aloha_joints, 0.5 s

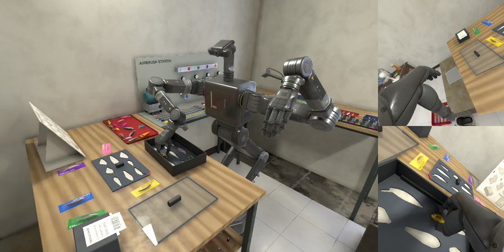R joints 103 19 -113 108 52 -74 105, 488 -26 26, 0 0 -100, 100 -8 0, 14, tips 15 27 124, 15 68 125, 7 43 68, -10 42 61, -21 40 55. L joints 100 91 -48 107 88 -101 23, 351 491 330, 0 0 -100, -98 -17 0, 96, tips 15 12 123, 21 -106 124, 4 -106 125, -13 -107 122, -28 -104 102. Torso joints 240. Base. Camera 989 811 625, -58 -71 -41, -78 63 0
[1.747, 1.595, -0.837, 1.871, 1.535, -1.767, 0.408, 1.00, 0.015, 0.012, 0.123, 0.021, -0.106, 0.124, 0.004, -0.106, 0.125, -0.013, -0.107, 0.122, -0.028, -0.104, 0.102, 1.806, 0.336, -1.976, 1.892, 0.916, -1.290, 1.830, 0.14, 0.015, 0.027, 0.124, 0.015, 0.068, 0.125, 0.007, 0.043, 0.068, -0.010, 0.042, 0.061, -0.021, 0.040, 0.055, 0.240, 0.000, 0.000, 0.000]

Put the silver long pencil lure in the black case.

[1.748, 1.593, -0.835, 1.873, 1.534, -1.769, 0.410, 1.00, 0.015, 0.012, 0.123, 0.021, -0.106, 0.124, 0.004, -0.106, 0.125, -0.013, -0.107, 0.122, -0.028, -0.104, 0.102, 1.908, 0.494, -1.934, 1.977, 1.000, -1.227, 1.623, 0.15, 0.015, 0.026, 0.124, 0.015, 0.067, 0.125, 0.006, 0.043, 0.073, -0.010, 0.040, 0.066, -0.021, 0.039, 0.059, 0.240, 0.000, 0.000, 0.000]
